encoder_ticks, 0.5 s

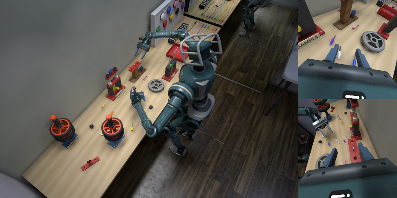R joints 97 28 -108 57 -18 63 -83, 602 -60 248, -1 85 -52, 100 2 0, 66. L joints 9 62 -22 117 90 -41 144, 442 197 108, 45 -71 -54, -84 -54 0, 53. Torso joints 370. Base. Camera -249 1058 1521, 33 -49 -81, -84 -54 -1
3155,2366,822,2701,1846,2763,1099,66,2148,2758,1792,3383,3076,1577,3682,53,370,0,0,2048

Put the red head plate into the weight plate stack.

3103,2276,836,2588,1846,2766,1076,66,2147,2758,1793,3383,3077,1577,3681,53,371,0,0,2048
